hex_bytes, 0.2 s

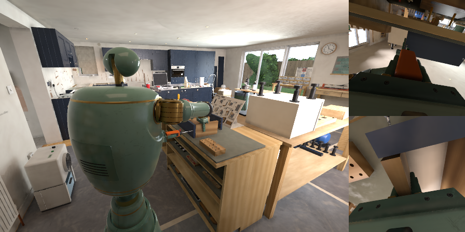R 240 508 1130, 15 99 6, -37 0 93, 18. L -9 504 1034, 94 -1 35, -35 0 94, 42. Base. Camera 1431, 0 32 95, 100 1 0

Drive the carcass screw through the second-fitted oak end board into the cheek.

8058077FF800800800FDF7FE7FD812800800800B60800800800
